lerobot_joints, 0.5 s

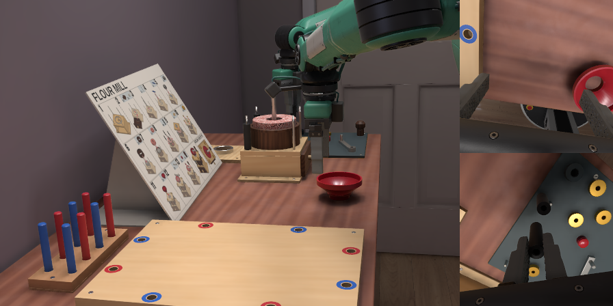R joints 92 58 -105 104 -92 77 -89, 565 -338 910, 0 0 -100, -72 -70 0, 17. L joints 99 59 -112 130 -96 76 -109, 428 248 925, 0 0 -100, -1 -100 0, 110. Torso joints 640. Base. Camera 317 1379 1253, 24 -93 -26, -97 -24 -6
{"right_j1.pos": 92.5, "right_j2.pos": 58.4, "right_j3.pos": -105.2, "right_j4.pos": 104.0, "right_j5.pos": -92.1, "right_j6.pos": 77.0, "right_j7.pos": -88.6, "right_grip.pos": 15, "left_j1.pos": 98.7, "left_j2.pos": 58.6, "left_j3.pos": -112.0, "left_j4.pos": 130.3, "left_j5.pos": -96.0, "left_j6.pos": 76.0, "left_j7.pos": -109.1, "left_grip.pos": 100, "t1.pos": 640.2, "forward.pos": 0.0, "left.pos": 0.0, "turn_left.pos": 0.0}

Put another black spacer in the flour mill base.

{"right_j1.pos": 100.7, "right_j2.pos": 53.6, "right_j3.pos": -102.3, "right_j4.pos": 108.4, "right_j5.pos": -85.2, "right_j6.pos": 84.6, "right_j7.pos": -82.6, "right_grip.pos": 0, "left_j1.pos": 98.9, "left_j2.pos": 58.7, "left_j3.pos": -111.9, "left_j4.pos": 130.3, "left_j5.pos": -95.7, "left_j6.pos": 76.2, "left_j7.pos": -109.2, "left_grip.pos": 100, "t1.pos": 638.4, "forward.pos": 0.1, "left.pos": 0.0, "turn_left.pos": 0.0}
